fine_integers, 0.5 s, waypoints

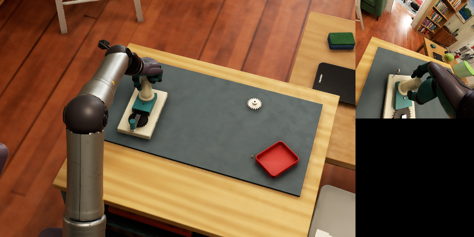R 680 95 123, -2 2 -100, 91 -42 -2, 36, tips 15 21 124, 24 72 125, 6 72 125, -10 41 66, -22 39 59. Base. Camera -435 -430 1555, 57 21 -80, 35 -94 0
67970,9493,12310,-26256,-16792,64,3576,1483,2115,12438,2351,7177,12521,579,7205,12478,-955,4071,6595,-2180,3945,5904,0,0,0

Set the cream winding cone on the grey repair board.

68151,9506,12680,-31348,356,-111,3567,1553,2108,12438,2350,7183,12519,578,7212,12474,-956,4076,6633,-2167,3946,5910,-1,14,3
